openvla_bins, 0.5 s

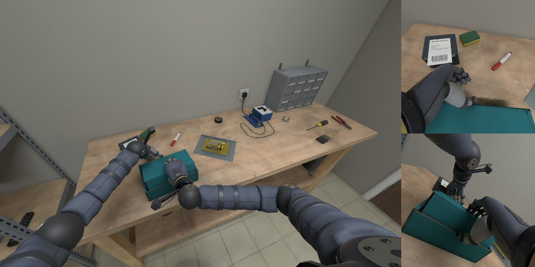R -132 179 663, -23 36 90, -39 -88 26, 61, tips 15 10 124, 21 85 125, 4 86 125, -12 85 121, -28 87 109. L -226 114 811, 51 45 73, 73 22 -65, 41, tips 15 -18 125, 21 -74 126, 4 -74 125, -12 -75 122, -28 -77 109. Base. Camera 680, 0 -76 -64

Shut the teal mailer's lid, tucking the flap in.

133 149 131 104 135 119 219 128 124 128 128 135 128 128 136 128 128 132 128 128 133 126 98 112 110 139 99 162 76 130 118 127 128 134 128 128 131 128 128 133 128 128 133 128 128 128 128
